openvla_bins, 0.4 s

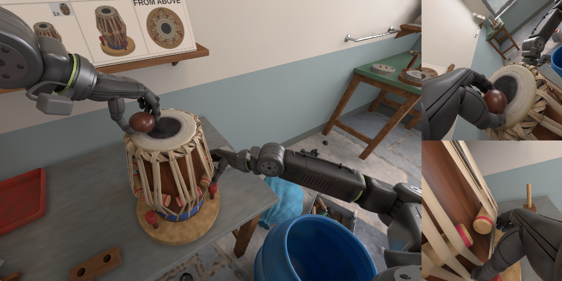R -19 92 548, -76 63 17, -37 -63 68, 81, tips 13 -7 102, 18 89 104, 3 90 105, -10 90 102, -24 88 85. L -136 -36 359, 9 65 75, -71 58 -41, 41, tips 11 -12 104, 18 -65 105, 4 -67 105, -11 -61 102, -23 -62 92. Base. Head -14 43. Camera 1290, 0 -73 -68

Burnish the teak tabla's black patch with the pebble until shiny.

129 128 129 128 128 128 255 128 128 128 128 128 128 128 128 128 128 128 128 128 128 128 147 116 142 128 128 128 85 128 128 128 128 128 128 128 128 128 128 128 128 128 128 128 128 128 128 128 128
